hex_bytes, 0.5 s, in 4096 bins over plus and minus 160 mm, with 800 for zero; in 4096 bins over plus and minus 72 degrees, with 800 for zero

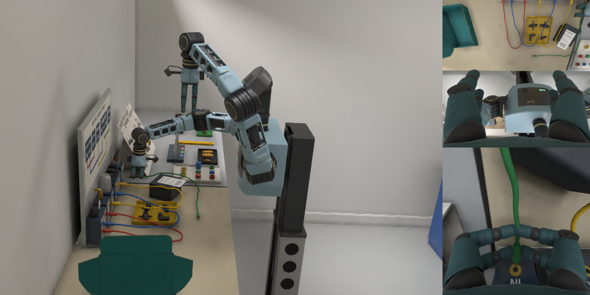R -331 988 2124, -5 100 0, 7 1 -100, 0, tips 19 -6 107, 19 5 107, -19 12 108, -19 -11 107. L -84 488 1716, 0 100 0, -3 0 100, 112, tips 19 66 131, 19 -66 131, -19 -66 131, -19 66 131. Base. Camera 1032, 2 35 94, 100 -6 0

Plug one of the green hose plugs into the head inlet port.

7368008167FB7F57FFFFF800800800800800800800800800800800800800800800800800800000800800800800800800800800800800800800800800800
